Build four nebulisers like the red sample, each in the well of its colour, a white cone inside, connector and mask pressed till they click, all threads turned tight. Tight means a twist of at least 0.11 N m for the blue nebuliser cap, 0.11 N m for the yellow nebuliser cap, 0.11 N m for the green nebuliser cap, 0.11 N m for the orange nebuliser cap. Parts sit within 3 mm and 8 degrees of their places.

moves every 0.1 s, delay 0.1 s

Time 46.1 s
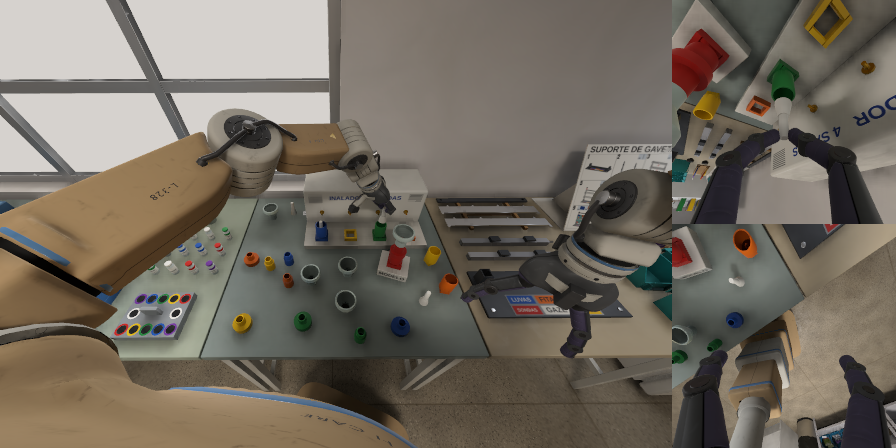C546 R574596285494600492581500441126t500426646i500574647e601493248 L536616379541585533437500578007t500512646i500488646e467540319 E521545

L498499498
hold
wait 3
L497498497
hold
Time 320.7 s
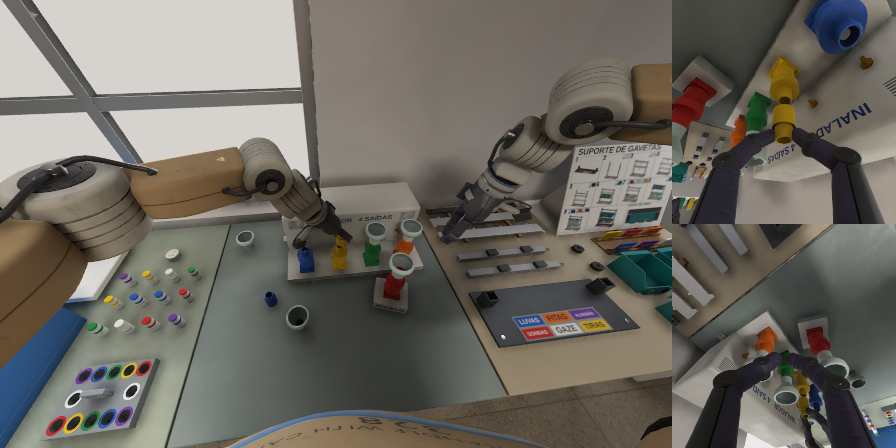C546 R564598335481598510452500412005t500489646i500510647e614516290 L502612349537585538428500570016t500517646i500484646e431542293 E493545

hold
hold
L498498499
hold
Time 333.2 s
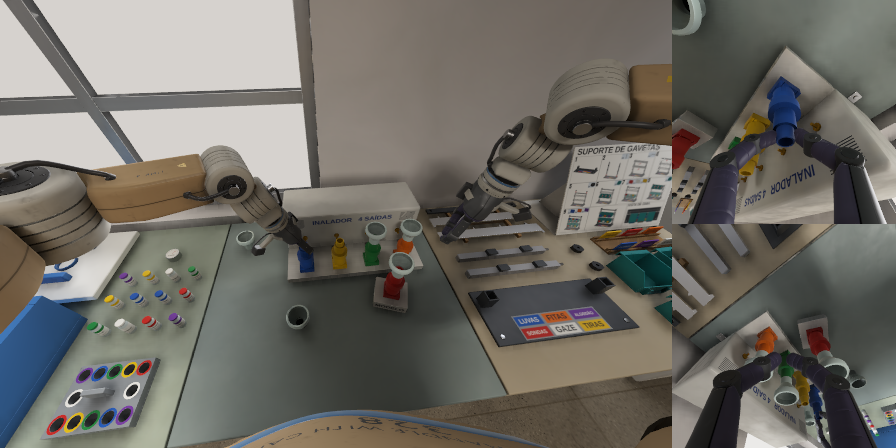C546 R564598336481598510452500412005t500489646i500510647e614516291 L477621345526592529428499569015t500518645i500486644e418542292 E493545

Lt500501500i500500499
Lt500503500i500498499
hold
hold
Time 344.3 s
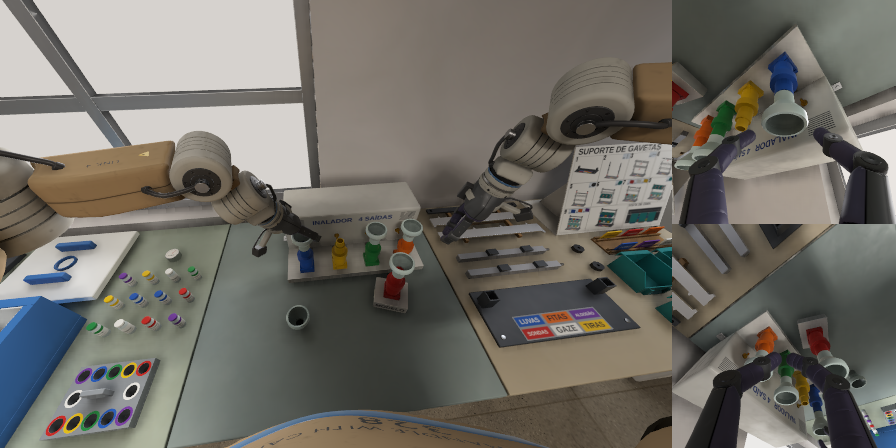C546 R564598335481598510452500412005t500489646i500510647e614515290 L477606346526585547412500548067t500542646i500459647e411537290 E493545

hold
Lt500495501i500505500
L499498499
Lt500495500
Lt500495500i500505500
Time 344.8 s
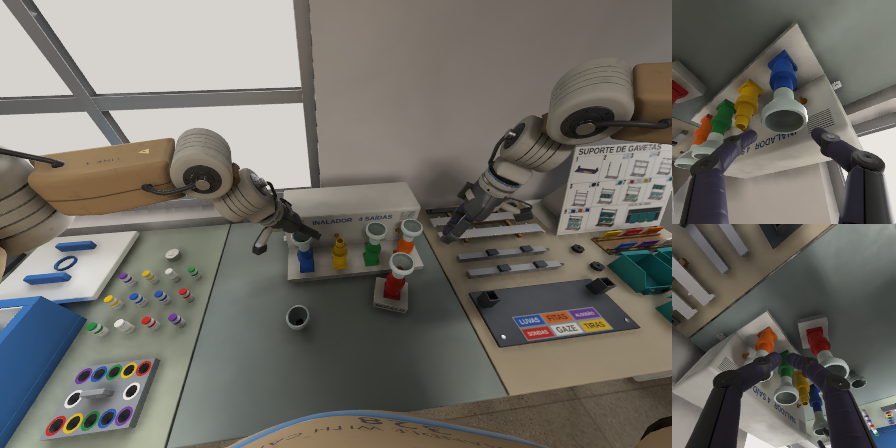C546 R564598335481598510452500412005t500489646i500510647e614515290 L477606346526585547412500548059t500538646i500462647e411537290 E493545

Lt500495500i500505500
Lt500495500i500505500
Lt500495500i500505500
Lt500495500i500506500
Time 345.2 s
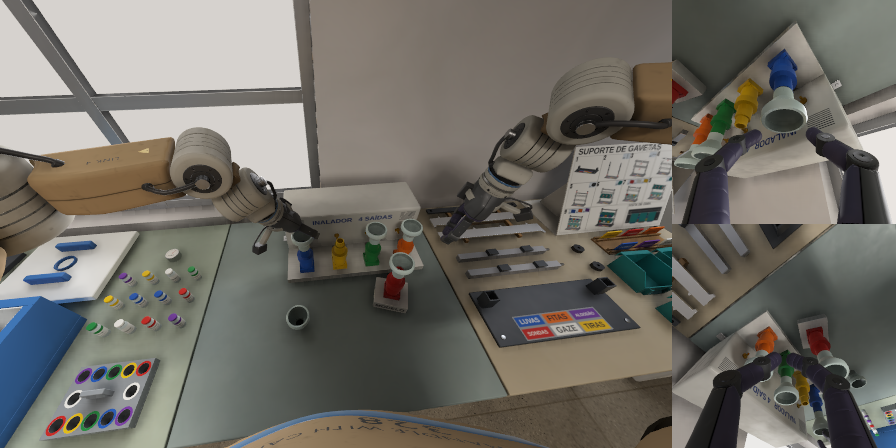C546 R564598335481598510452500412005t500489646i500510647e614515290 L477606346526585547412500548048t500532646i500467647e411537290 E493545

Lt500495500i500506500
Lt500495500i500506500
Lt500495500i500506500
Lt500495500i500506500
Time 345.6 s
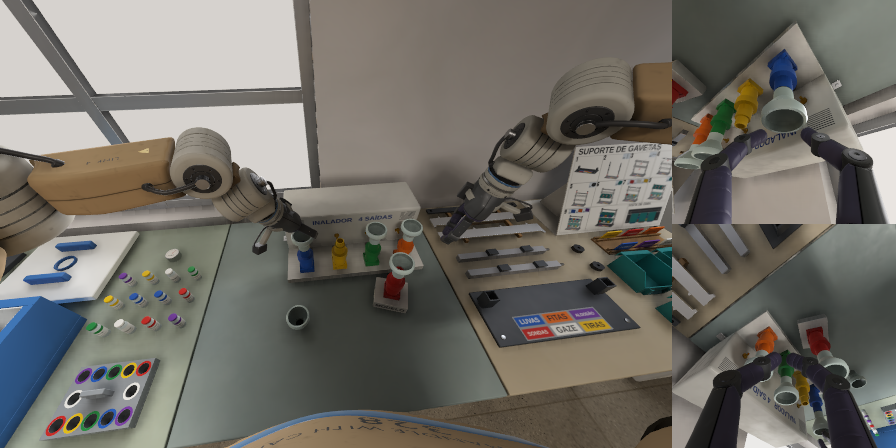C546 R564598335481598510452500412005t500489646i500510647e614515290 L477606346526585547412500548035t500526646i500474647e411537290 E493545

Lt500495500i500506500
Lt500495500i500506500
Lt500495500i500506500
Lt500495500i500506500
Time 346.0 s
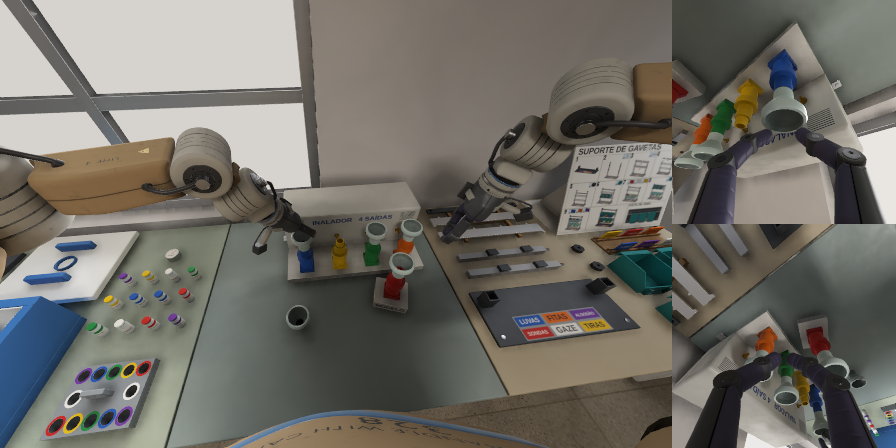C546 R564598335481598510452500412005t500489646i500510647e614515290 L477606346526585547412500548022t500520646i500481647e411537290 E493545

Lt500495500i500506500
Lt500495500i500506500
Lt500495500
Lt500495498i500507497
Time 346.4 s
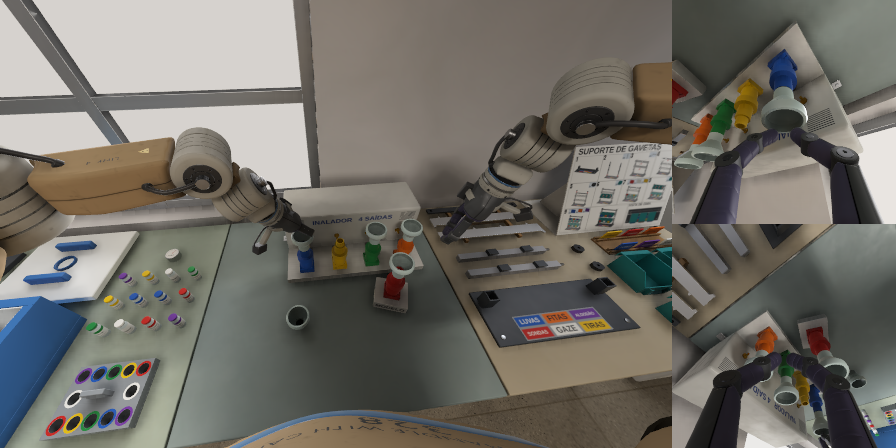C546 R564598335481598510452500412005t500489646i500510647e614515290 L477606346526585547412500548009t500514646i500488647e411537290 E493545

Lt500488495i500519492
Lt500499500i500501500
L499500498i500496502
L499503498
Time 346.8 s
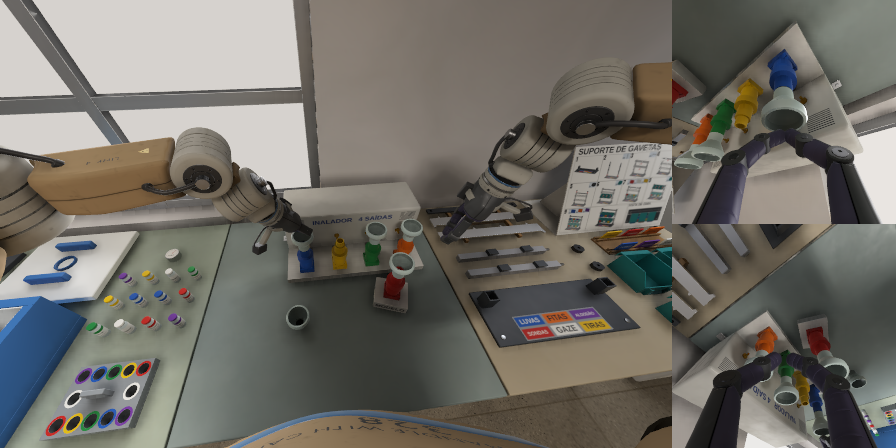C546 R564598335481598510452500412005t500489646i500510647e614515290 L477606346526585547412500548000t500509645i500494645e411537290 E493545

L499505499
L499506499
L499508498
L499508498
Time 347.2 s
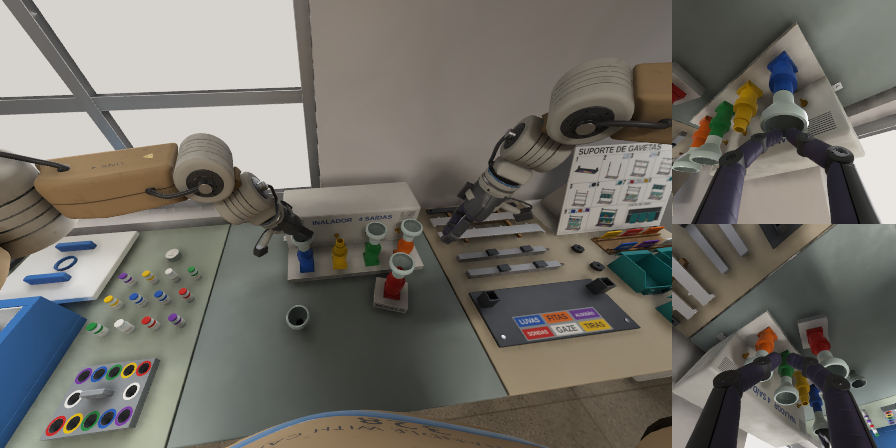C546 R564598335481598510452500412005t500489646i500510647e614515290 L477609346526585547412500548003t500510646i500491646e411539291 E493545

L499508499
L499508499
L499510498i500498501
L498513498t500502501
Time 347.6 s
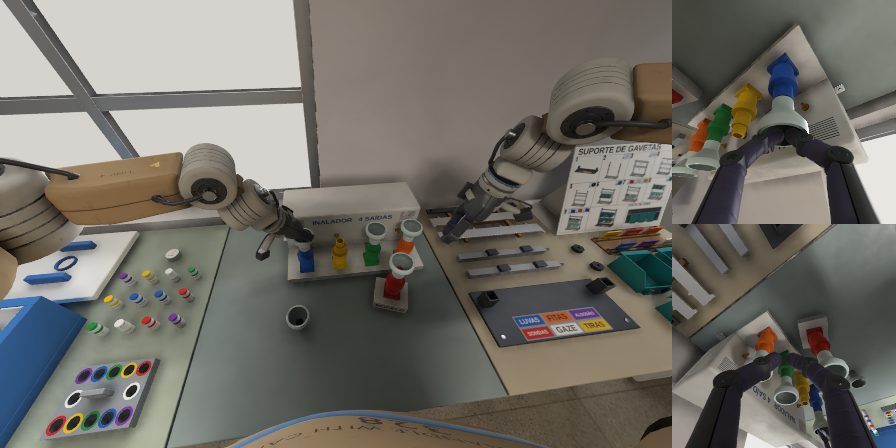C546 R564598336481598511452500412005t500489646i500510647e614515291 L478612347526584547412501548000t500509645i500493645e411541291 E493545

L497514498500500501500i500495502
Lt500503502
Lt500503502i500493503
Lt500504502
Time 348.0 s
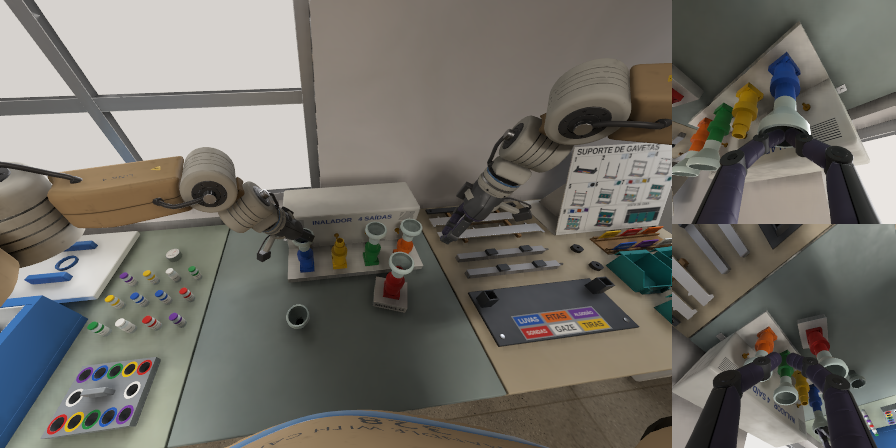C546 R564598336481598511452500412005t500489646i500510647e613515292 L478612347527584548412501548000t500509646i500494645e411542291 E493545

Li500492503
L497509498i500491503
L497501498t500505501
L497496498i500490504
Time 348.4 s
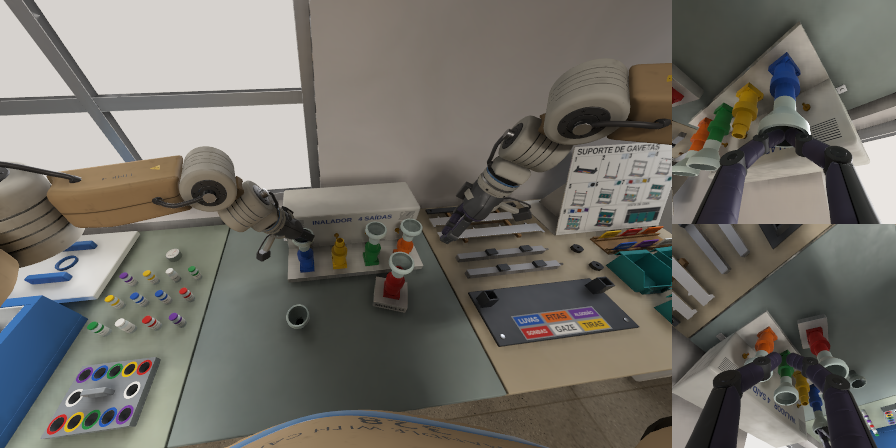C546 R564598336481598510452500412005t500489646i500510647e613515291 L477612347527584547412501548000t500509646i500493645e411541291 E493545

L499493498
L499488496t500504501i500492503
L499482495501501500500t500503501
L499481492500503500500t500499500i500502499
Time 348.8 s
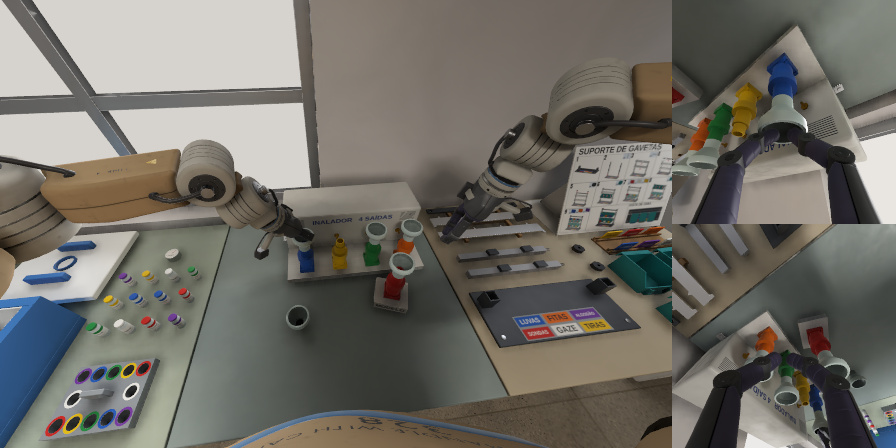C546 R564598335481598510452500412005t500489646i500510647e614515290 L477608346526584547412500548012t500513647i500485649e410538290 E493545

L498485486500505500500t500497500i500505498
L497493479500507500500t500509499i500493498e488493496
L497502472500509500500t500522499i500479498
L497510468500511500500t500531499i500470499
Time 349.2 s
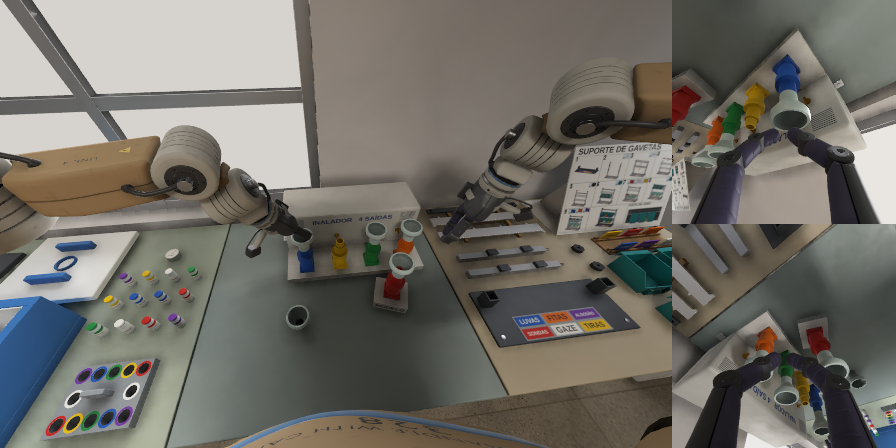C546 R564598335481598510452500412005t500489646i500510647e614515290 L477604339530584545417500555016t500517646i500484647e405536288 E493545

L497515468499512500500
L496518468499512500500
L497520470500511500500t500504500i500494500
L497521471500510500500
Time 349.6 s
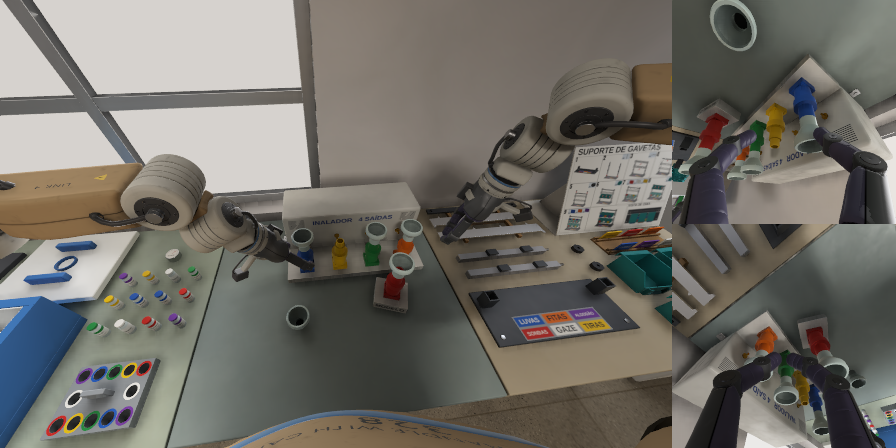C546 R564598336481598510452500412005t500489646i500510647e614515290 L476611326537584539427500569069t500544646i500458647e398542286 E493545

L497522470500510500500
L497522471500510500500
L497522472499510500500
L497521474499510500500
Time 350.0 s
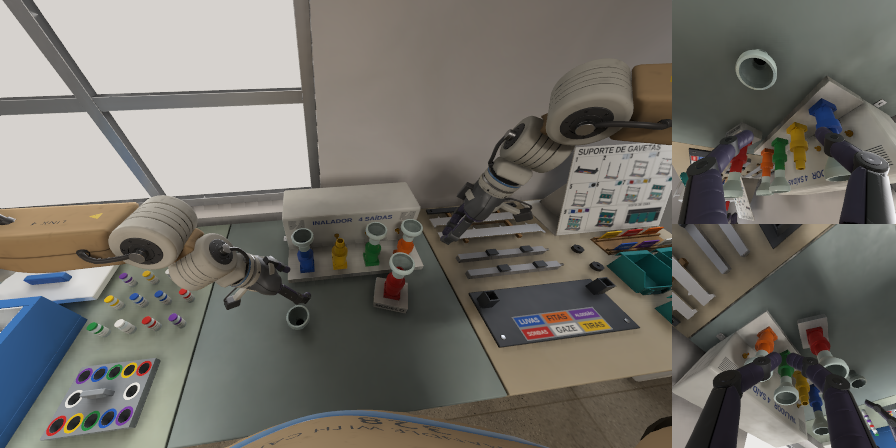C546 R564598336481598510452500412005t500489646i500510647e614515290 L475621313542585533439500579072t500545646i500456647e393550282 E493545

L498519478500508500500
L498517484500506500500
L499513490
L499510494500501500500
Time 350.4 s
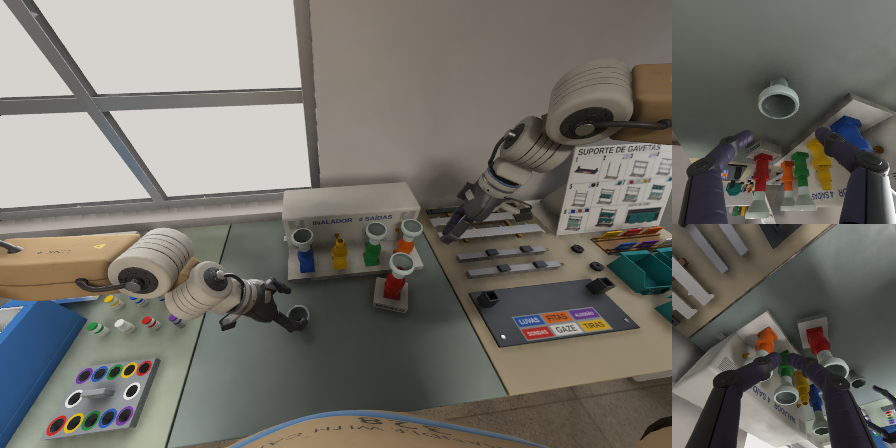C546 R564598336481598510452500412005t500489646i500510647e614515290 L475630305545585528448500585072t500545646i500456647e390556279 E493545

L499509497e500504499
L499506499
L500502499
L500501499
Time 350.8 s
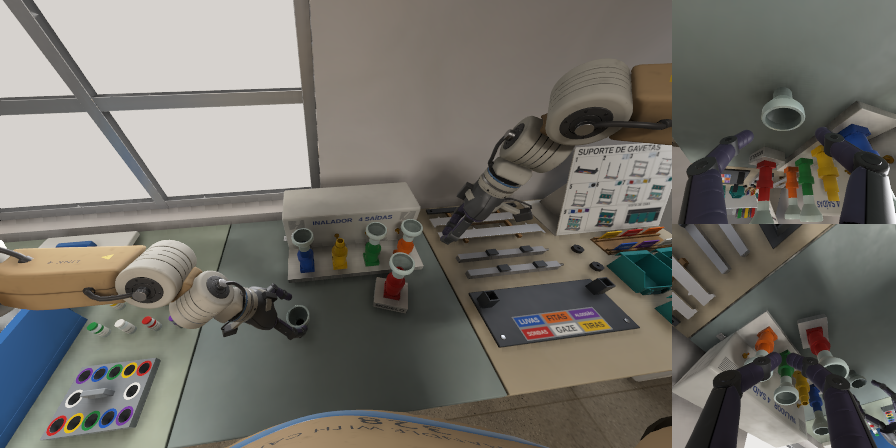C546 R564598336481598510452500412005t500489646i500510647e614515290 L475634304545585528448500585072t500545646i500456647e390558279 E493545

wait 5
L499499499
hold
hold
hold
L499502499
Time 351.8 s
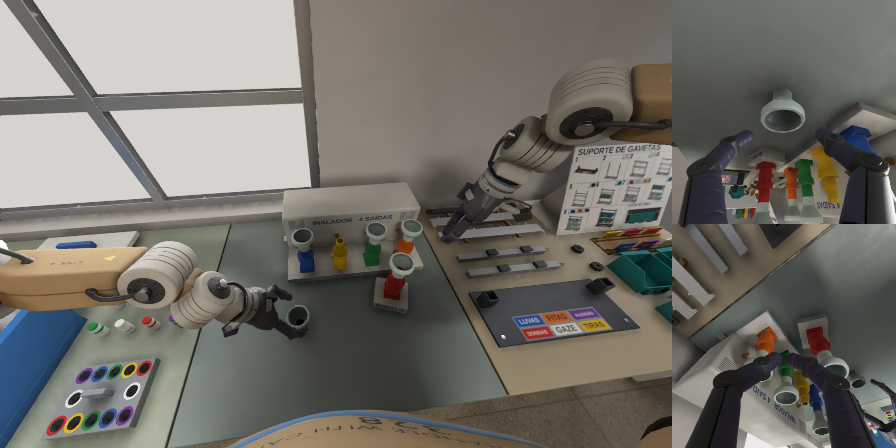C546 R564598336481598510452500412005t500489646i500510647e614515290 L475634304545585528448500585072t500545646i500456647e390558279 E493545

L500505499500501500500
L500508499
L500510499t500496500i500504500
L499509499t500490499i500514498
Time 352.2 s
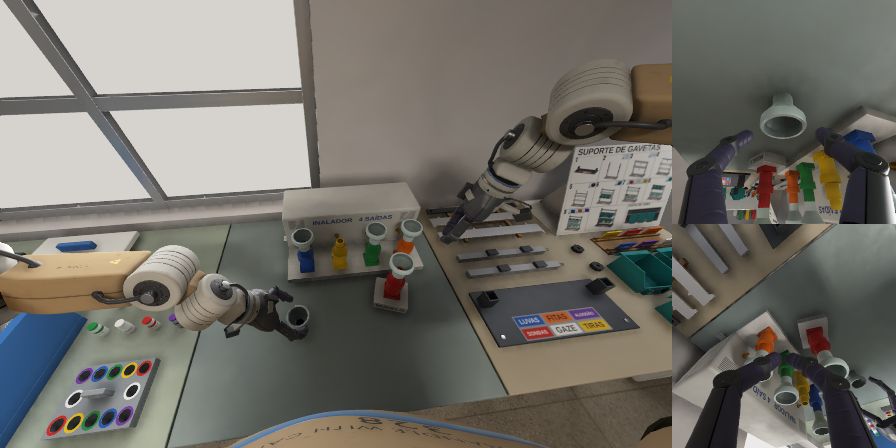C546 R564598336481598510452500412005t500489646i500510647e614515290 L475638304545585527449500586070t500544646i500457647e391561278 E493545

L499506499t500497500i500503500
L500502499t500487498i500518497
Lt500503501i500496501
hold
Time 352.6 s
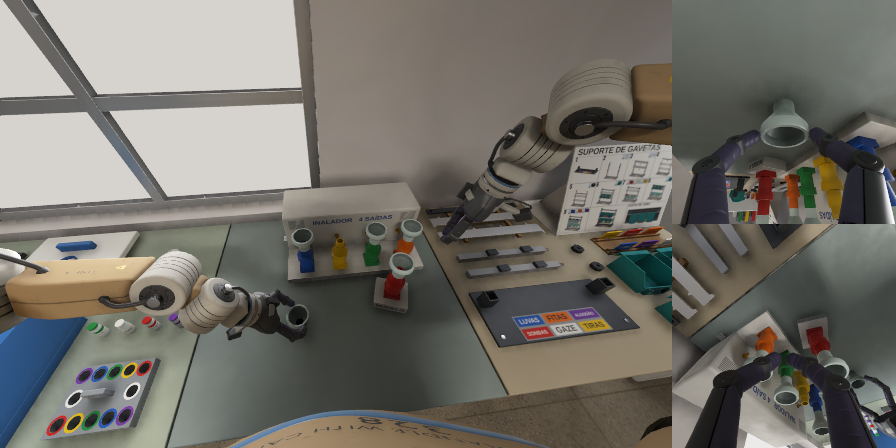C546 R564598336481598510452500412005t500489646i500510647e614515290 L475640304545585527449500586054t500537646i500466646e391562278 E493545

Lt500493500i500510499
Lt500472493i500538488
Lt500458483i500556471
L499499499t500456479i500558464
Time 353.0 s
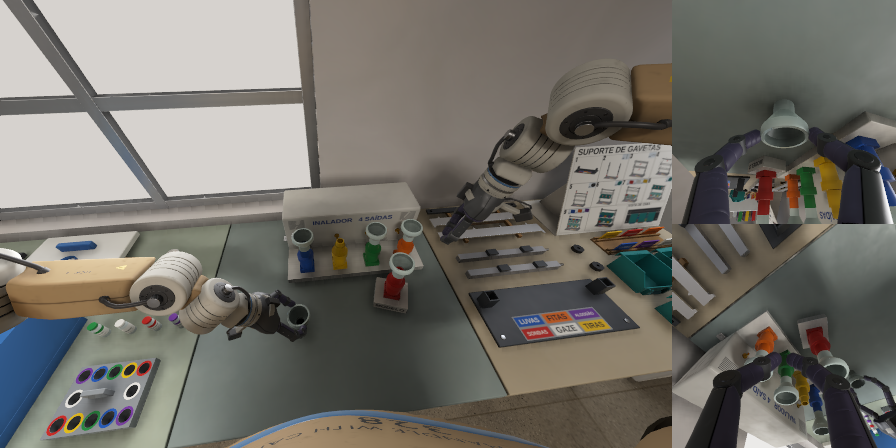C546 R564598336481598510452500412005t500489646i500510647e614515290 L475640304545585527449500586050t500534646i500467646e391562278 E493545

L499498499t500455479i500559463
L499492499t500457480
L500484499i500560462
L500472499
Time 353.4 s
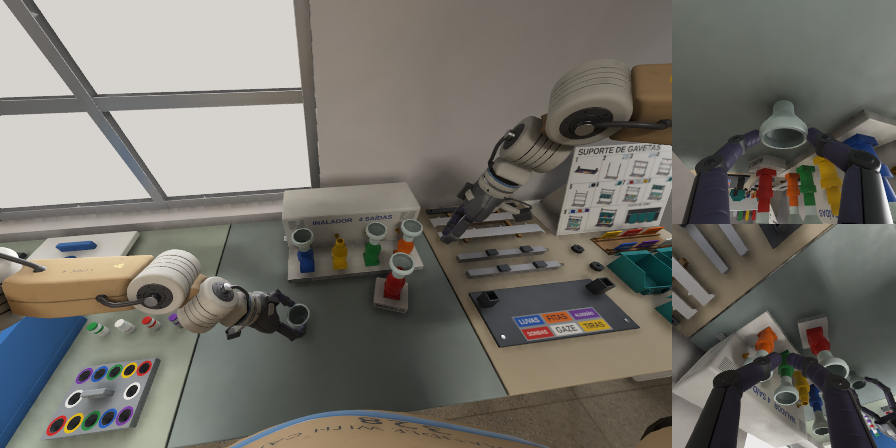C546 R564598336481598510452500412005t500489646i500510647e614515290 L475637304546585527449500586049t500533645i500467646e391560278 E493545

L501462501
L505459509
L511463517
L516467526e519473515
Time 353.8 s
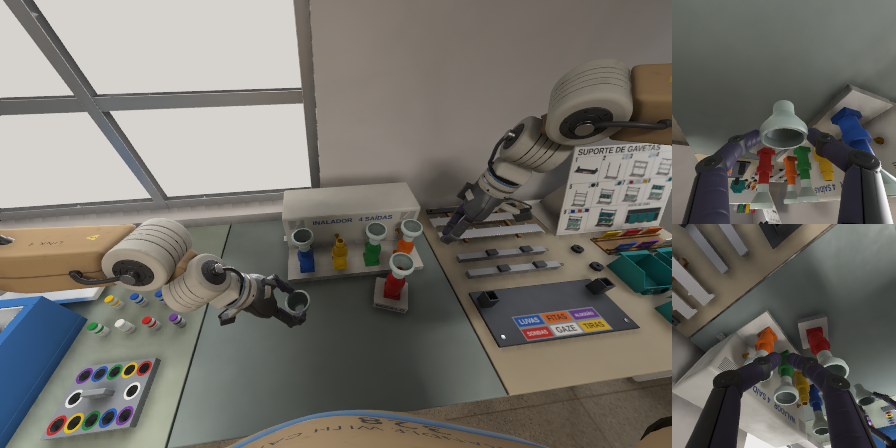C546 R564598336481598510452500412005t500489646i500510647e614515291 L477621309545585527449500586049t500533645i500467646e393549282 E493545

L520471532e524476515
L521473535
L522474536
L522477536
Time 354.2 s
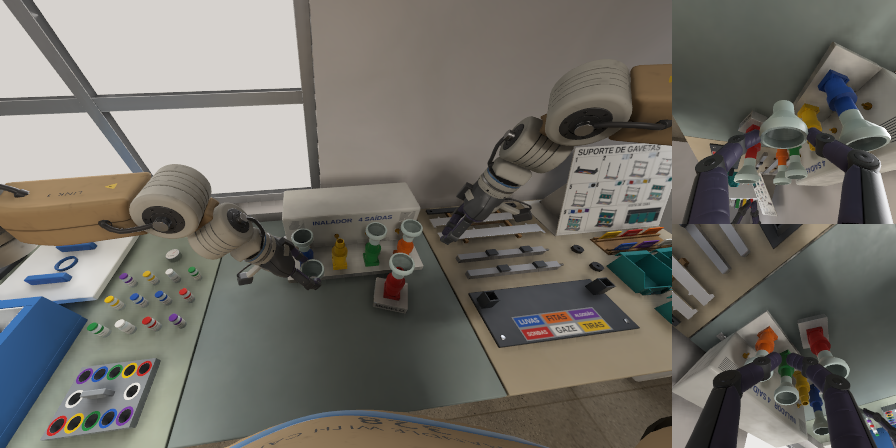C546 R564598336481598510452500412005t500489646i500510647e614515290 L486610324545585527449500586049t500533645i500467646e404540288 E493545

L523479538
L523482538
L523484538
L518489532
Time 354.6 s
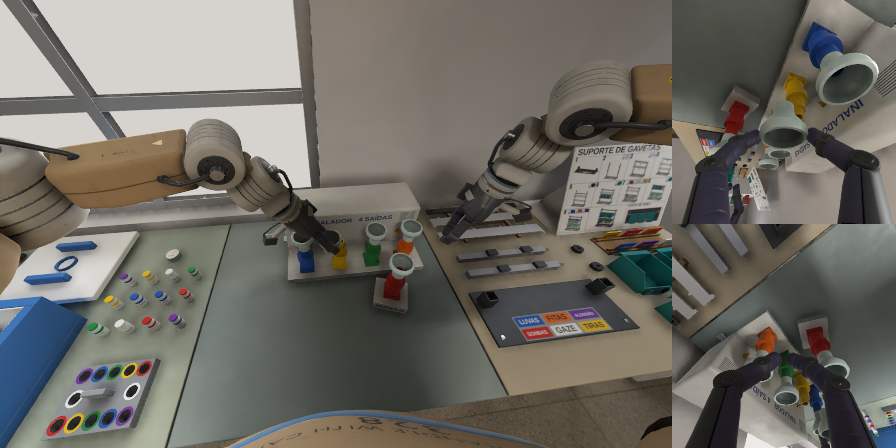C546 R564598335481598510452500412005t500489646i500510647e614515290 L497602341545585526449501586049t500533645i500467646e420535292 E493545

L513495524
L507502514
L502507505
L499507500
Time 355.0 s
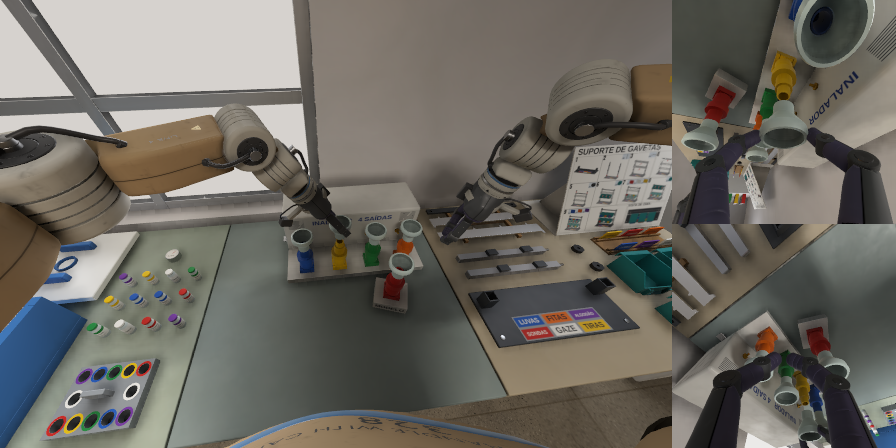C546 R564598335481598510452500412005t500489646i500510647e613515290 L501603348546585527449500586049t500533645i500467646e429535293 E493545

L499504498
L499502498
hold
hold
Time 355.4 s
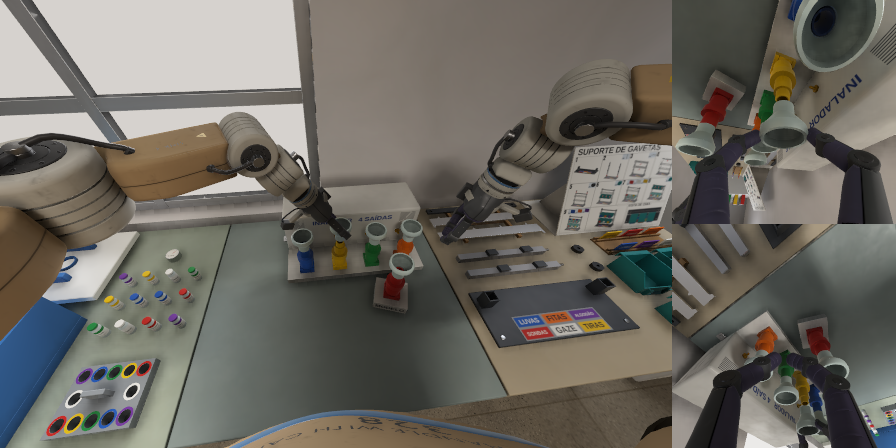C546 R564598335481598510452500412005t500489646i500510647e614515290 L501604349545585527449500586049t500533645i500467646e429536293 E493545

hold
hold
hold
L498498498
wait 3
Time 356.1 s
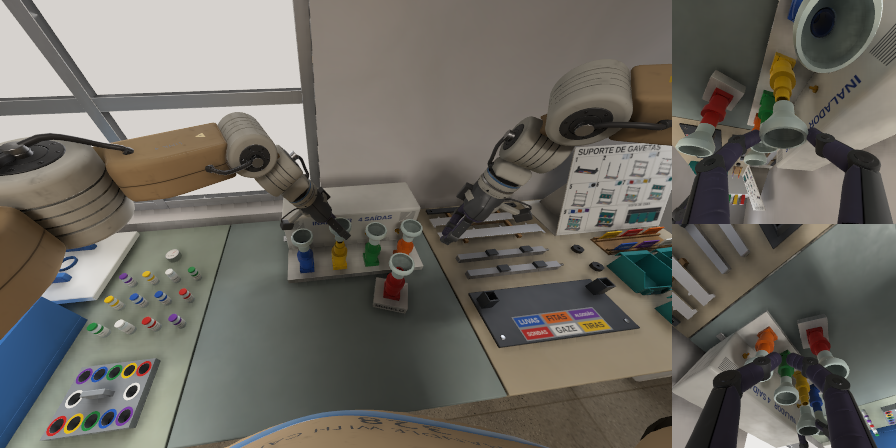C546 R564598335481598510452500412005t500489646i500510647e614515290 L501604348545585527449500586049t500533645i500467646e428536293 E493545

L498502497
L498505497
L498507498
L498507498
L499507498
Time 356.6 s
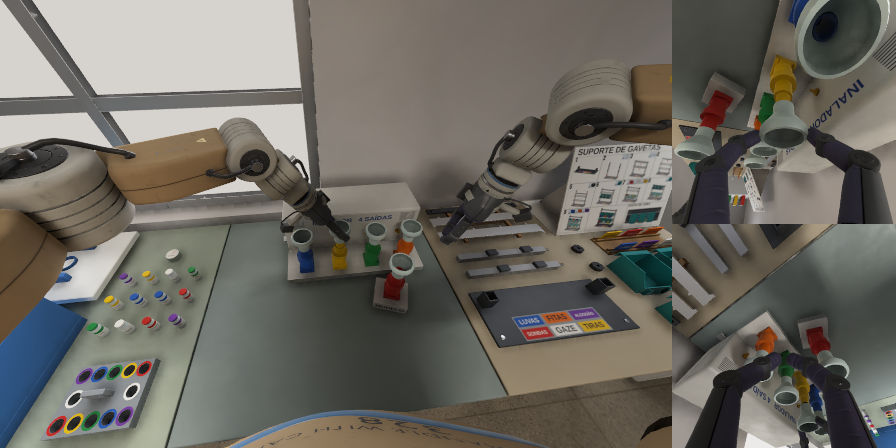C546 R564598335481598510452500412005t500489646i500510647e614515290 L500607348545585527449500586049t500533645i500467646e428538293 E493545

L499507498
L499507498
L499507498
L499507499
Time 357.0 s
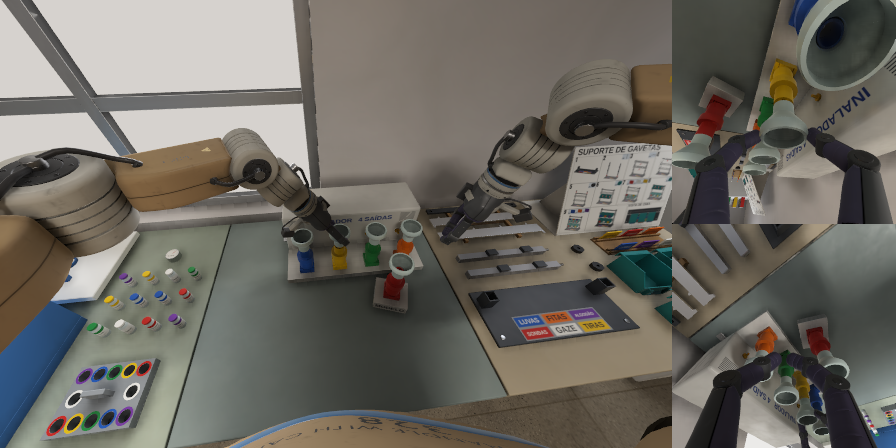C546 R564598335481598510452500412005t500489646i500510647e614515290 L500611348545585527449500586049t500533645i500467646e428541293 E493545

L499506498
L498508497
L498510498
L498510498
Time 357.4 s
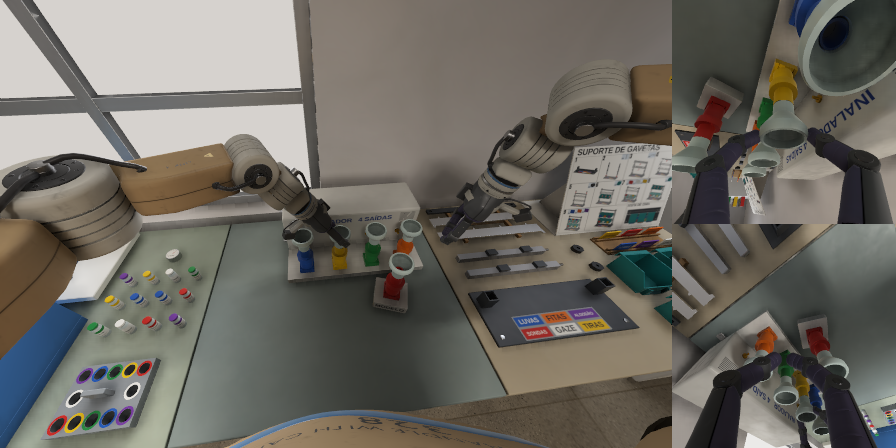C546 R564598336481598511452500412005t500489646i500510647e614515291 L501612349546584528449500586049t500533645i500467646e428542294 E493545

Lt500457480i500559464
hold
hold
L498506498
L499502498500500500500
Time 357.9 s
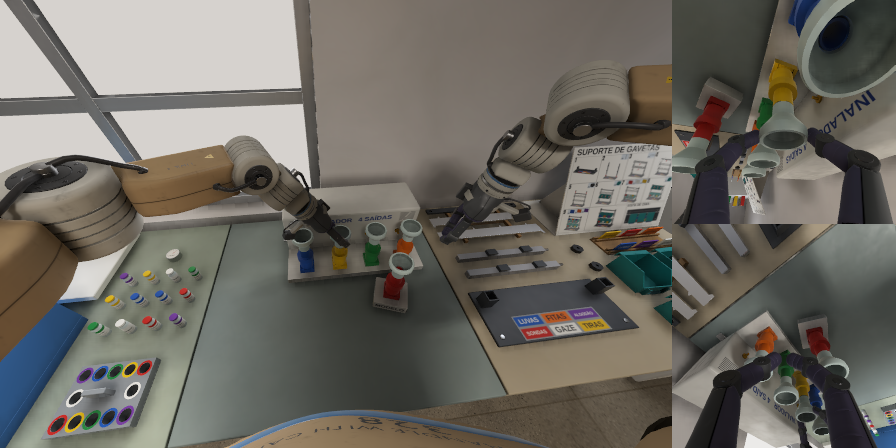C546 R564598336481598510452500412005t500489646i500510647e614515291 L500612349546584528449500586048t500532645i500467646e428542294 E493545

L499499498
L499497498t500466487i500549477
Lt500488497i500519496
L500497497t500501500i500499500
